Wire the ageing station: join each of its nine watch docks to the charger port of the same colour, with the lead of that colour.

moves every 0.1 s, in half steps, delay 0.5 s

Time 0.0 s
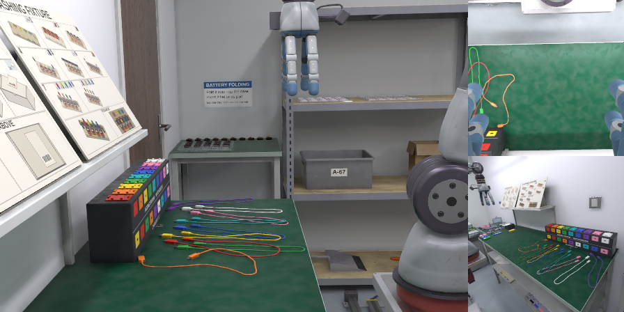C510 R530512503500600501496501400126t518426647i518574647m482574647r482426647e622458483

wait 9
R497502500
R487516500t500504500i500496500m500496500r500504500
R474530501t500507500i500493500m500493500r500507500
R463544502t500510500i500491500m500491500r500509500
R455554503t500510500i500490500m500490500r500510500
R445566503t500508500i500490500m500490500r500510500
R438572503499502502500t500506500i500490500m500490500r500510500
R434576505t500505500i500489500m500489500r500511500
R434576505t500506500i500489500m500489500r500511500
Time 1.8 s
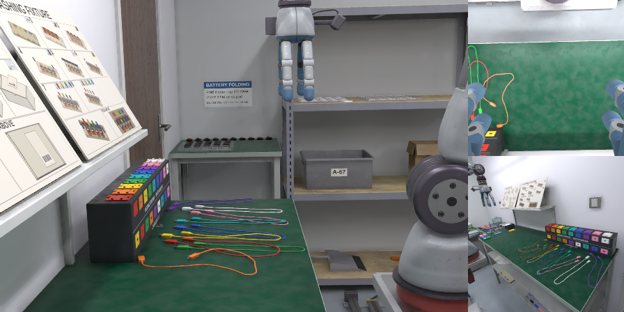C510 R527515503501600501496501400123t518430647i518569647m482569647r482431647e619458484

R436576504t500507500i500489498m500489498r500511498
R438574503t500508499i500489493m500489493r500511493
R443568502t500508500i500489489m500489489r500511489
R450558502t500508496i500490486m500490486r500510486
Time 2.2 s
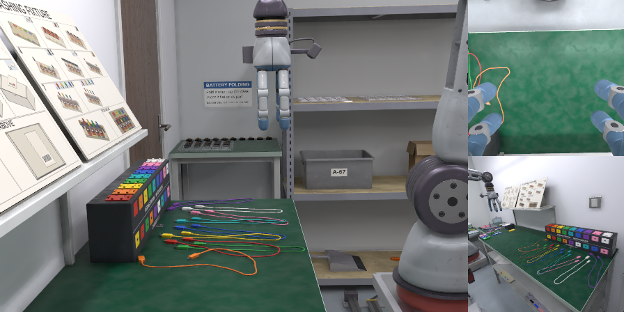C510 R516529504501600500495500400099t518442647i518557647m482557647r482443647e608456487

R460546503t500509492i500491490m500491490r500509490
R469536501t500509490i500491495m500491495r500509495
R483520502t500509488i500497499m500497499r500503499
Rt500509492i500496500m500496500r500504500
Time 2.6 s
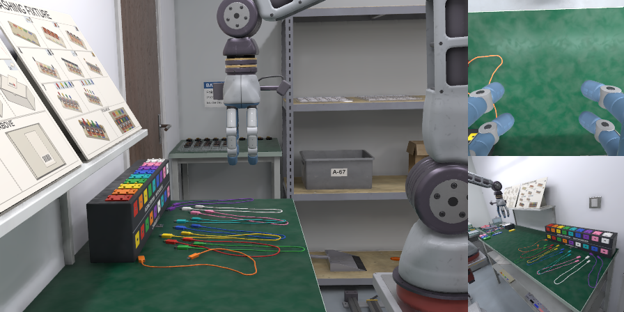C510 R502545505501600500495500400075t518451647i518542644m482542644r482458644e591455490

Rt500508495i500496500m500496500r500504500
Rt500507499
Rt500501502i500499500m500499500r500501500
Rt500503498i500490496m500490496r500510496
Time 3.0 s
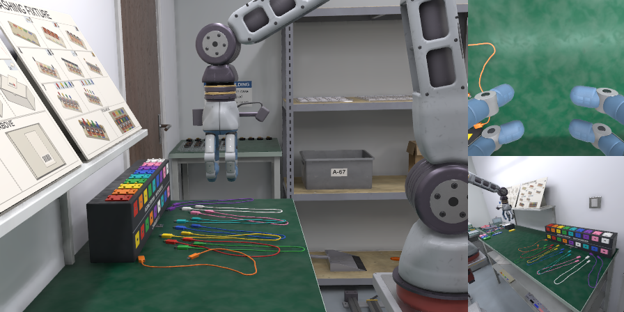C510 R493556506500600500495500400050t518463639i518529631m482529631r482471631e578456491

Rt500502499i500499500m500499500r500501500
B500495500
B500486500
B500476501
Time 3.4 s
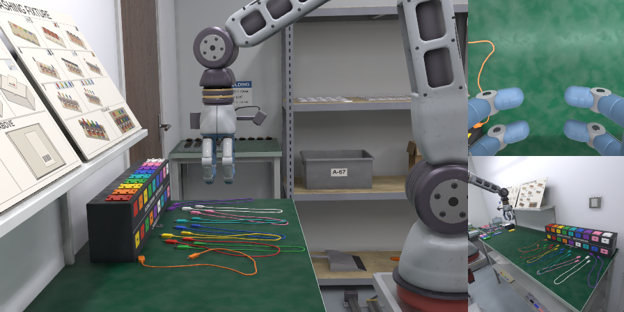C510 R492557506500600500495500400035t518473631i518524631m482524631r482476631e578456492

Ri500501500m500501500r500499500 B500467501
B500458501
B500450501
B499444501
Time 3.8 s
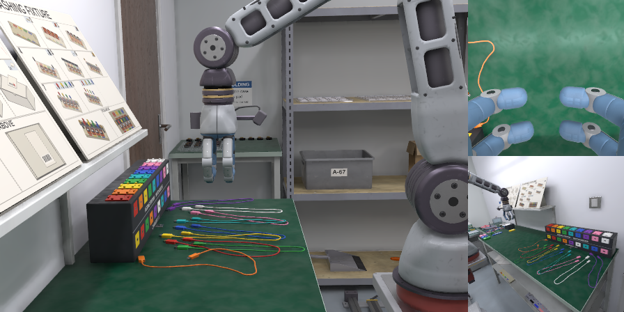C510 R492556506500600500495500400029t518476630i518521630m482521630r482479630e578456492

B499439501
B500435501
B500432502
B499431502
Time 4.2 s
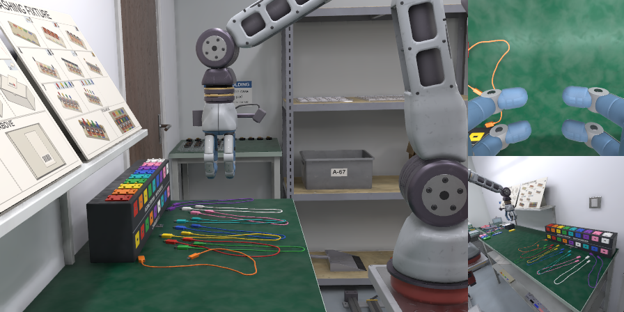C510 R493556519500600500495500400031t518476631i518523631m482523631r482477631e578456505

B499431502
B499433501
B499436501
B499440501
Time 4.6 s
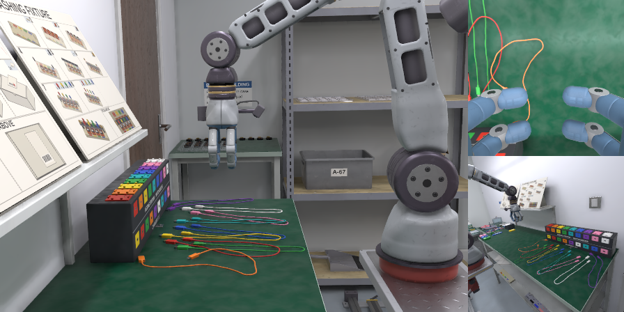C510 R494557545500600500496500400031t518476631i518523631m482523631r482477631e579456531

B499446502
B500453501
B500462501
B499470501
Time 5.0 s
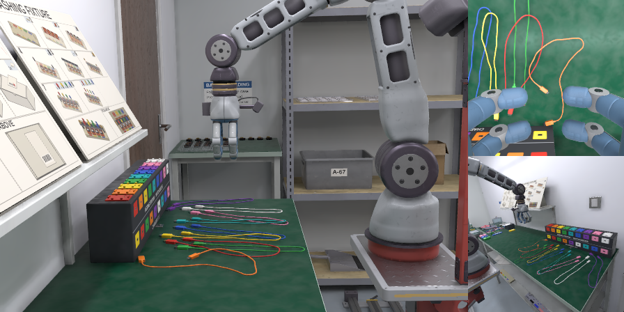C510 R495557574500600500496500400031t518476631i518523631m482523631r482477631e581456560

B499479501
B500489500
hold
hold
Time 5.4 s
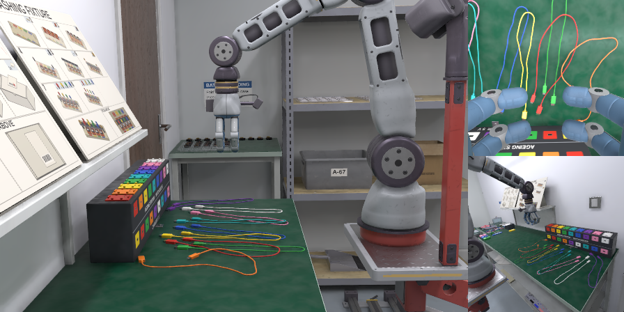C510 R496556597500600500497500400031t518476631i518523631m482523631r482477631e582456583

hold
hold
hold
R488516499
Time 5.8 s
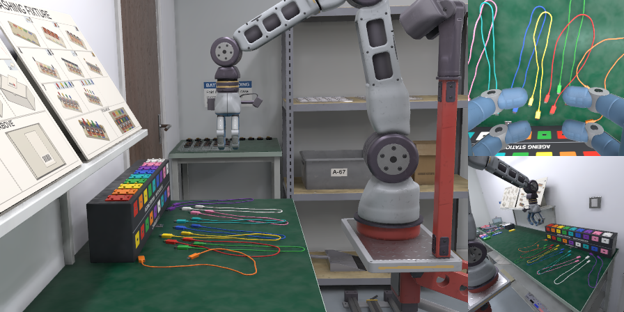C510 R497556606500600500497500400031t518476631i518523631m482523631r482477631e582456593

R475534496
R462550494500502500500
R456558492500504500500
R447570490500512500500
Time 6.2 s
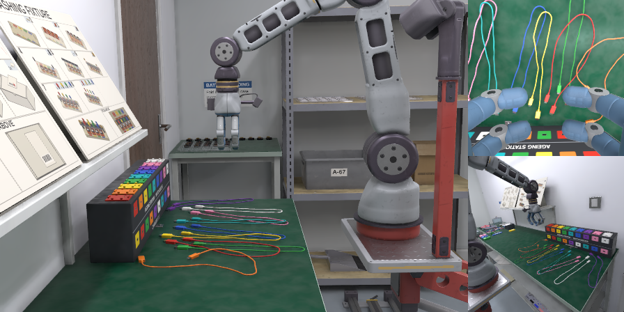C510 R496556606500600500497500400031t518476631i518523631m482523631r482477631e582456593

R443578489500520500500
R437582490500524500500
R437582490500524500500
R438582488499524502500
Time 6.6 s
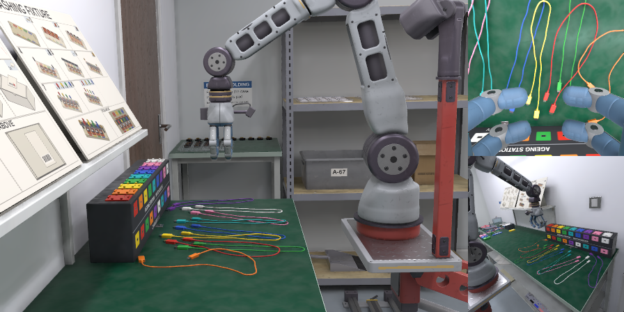C510 R490564605500600500496500400031t518476631i518523631m482523631r482477631e575457594

R440580490500524503500
R446572492502522501500
R453562492500518500500
R462550494499512502500
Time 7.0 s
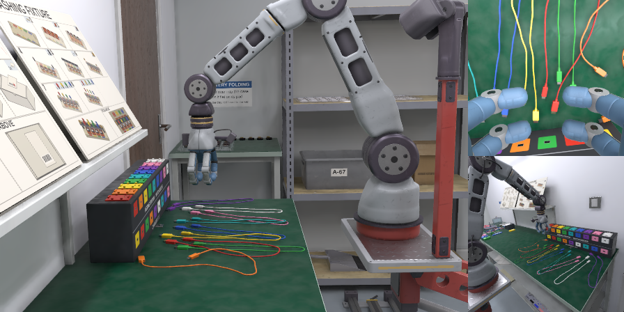C510 R478581603501600500482500402031t518476631i518523631m482523631r482477631e557463595

R471540495500508503500
R484522498
hold
hold
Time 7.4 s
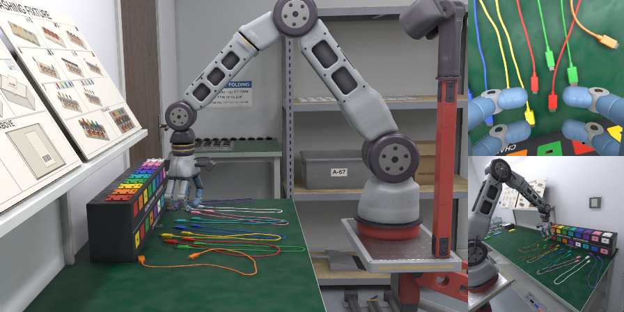C510 R465597601501600500465501406031t518476631i518523631m482523631r482477631e539473595

hold
R504514498494498491500t500502500i500498500m500498500r500502500
R510528497492496481500i500498499m500498499r500502499
R508542499491494476500t500506498i500491497m500491497r500508497
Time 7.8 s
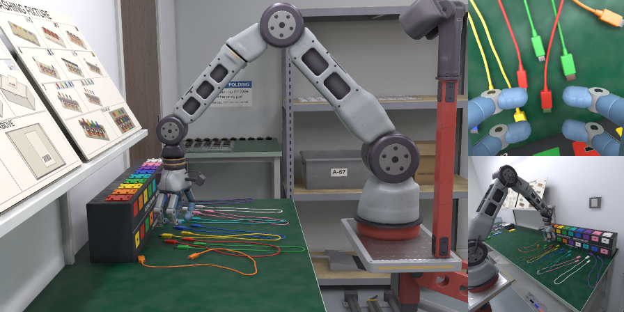C510 R460605600500600500461500408031t518476631i518523631m482523631r482477631e531479595

R506542499493494477500t500502500i500498500m500498500r500502500
R502542501494496485500t500503499i500495499m500495499r500505499
R500534500t500499501i500503502m500503502r500498502
R500528500
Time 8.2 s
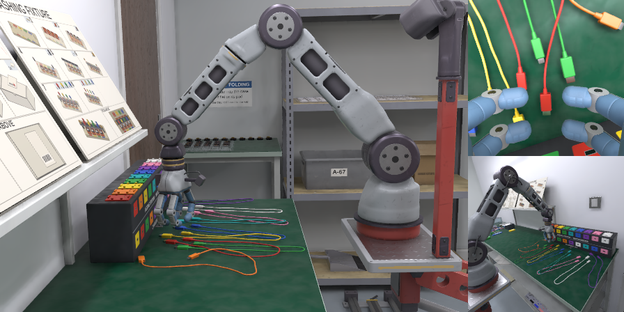C510 R461606600504600498462500408029t518477630i518522631m482522631r482478631e530480595

R500524500t500500501i500500501m500500501r500500501
R500514500t500504500i500495500m500495500r500505500
Rt500506500
Rt500505500i500495500m500495500r500505500
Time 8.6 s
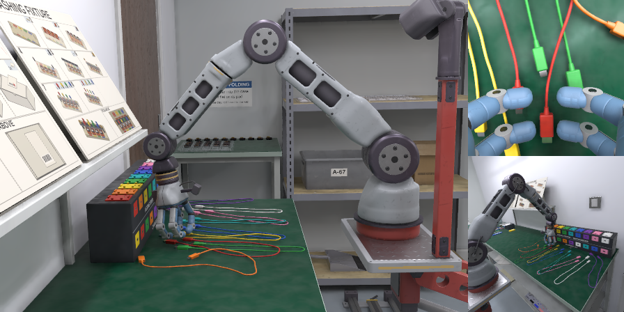C510 R462615600518598493465500406020t518481630i518517629m482517629r482483629e521489597

Rt500503500
Rt500499499i500497499m500497499r500503499
Rt500503497i500492495m500491495r500509495
Rt500508495i500486491m500484491r500515491
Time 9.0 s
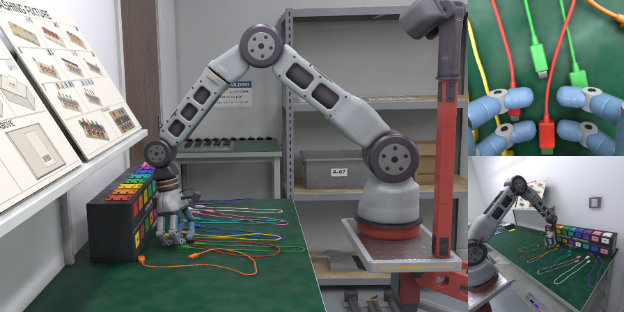C510 R462619600517598493465500406018t518483630i518517631m482517630r482483630e518491597

R499502502t500508495i500488492m500484491r500515491
R492500504t500503498i500494497m500486492r500514492
R482500507500496503500t500496504i500509506m500499501r500501501
R475500506502490507500
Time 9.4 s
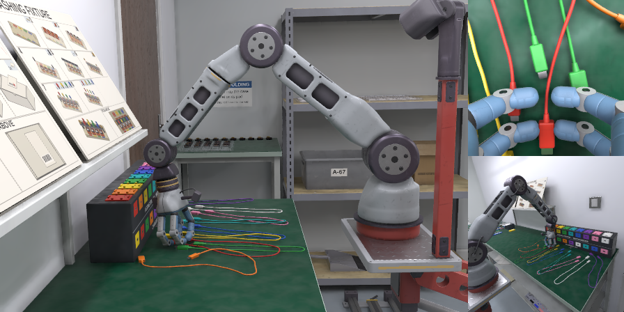C510 R462619600517598493465500406010t518486630i518512630m482515630r482486630e518491597

R472500504504486511500m500499501r500501501
R473502502504488511500r500502501
R478502503503492510500m500497500r500503500
R488504503503496512500
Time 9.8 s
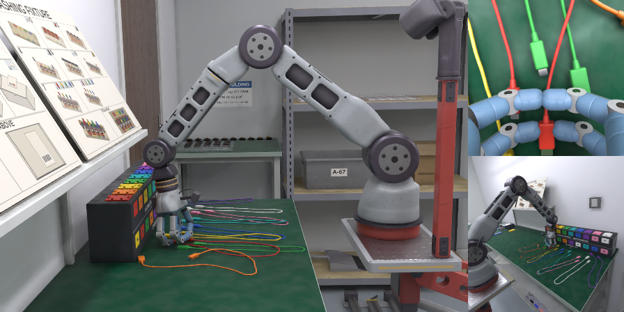C510 R461619600517598493465500406000t518491627i518504625m482514629r482486629e518492597

R496504502504498515500r500503500
R499506502503500510500m500496499r500504499
R499508502502500504500t500502500i500498500m500498499r500502499
R500508500t500505500i500495500r500501499
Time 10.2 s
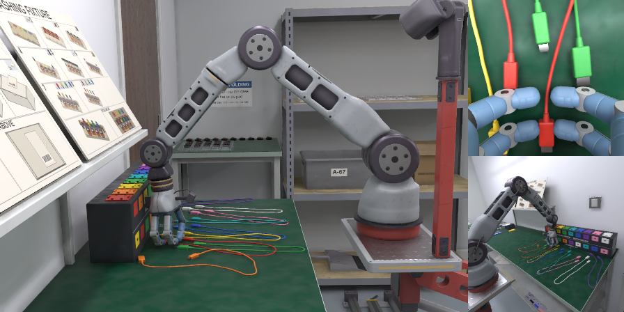C510 R456619601511599497473500404009t518487630i518512630m482515631r482486631e517492597

R500508500m500499500
Rt500504500i500495500r500501500
Rt500503500i500495500r500500501
Rt500503500i500495500
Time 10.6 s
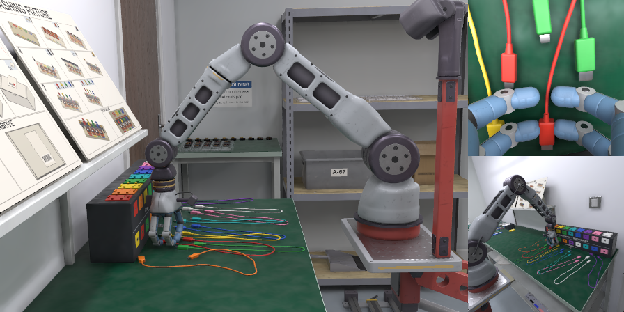C510 R454620602503600499475500403009t518487631i518513630m482514631r482486631e519490596

Rt500504500i500495500m500500501
Ri500494499
Rt500503497i500493496m500494497r500506497
Rt500510492i500483488m500483490r500517490
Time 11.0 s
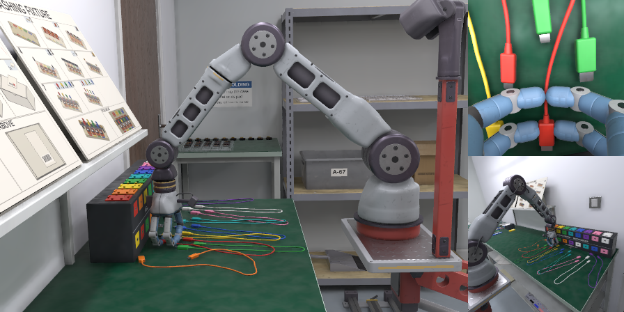C510 R454620602502600500475500403000t518493631i518507631m482514630r482486630e519490596

Rt500517486i500474478m500474482r500525482
Rt500519485i500472476m500473480r500527480
Ri500472477r500527481
Rm500473481
Rt500517486
R502504501
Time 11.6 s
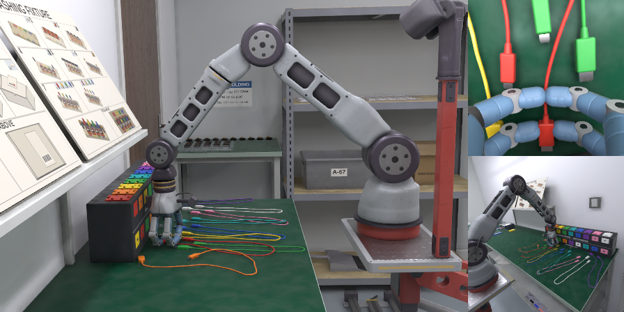C510 R454620602503600500475500403000t518494630i518507631m482513630r482486630e519490596

R512492501
R523476500500496500500
R523460493500488503500
R518454486500480503500t500518485
R512462474502476501500m500473480
R505474466502476501500
R499488469500484500500
R496496479500490500500
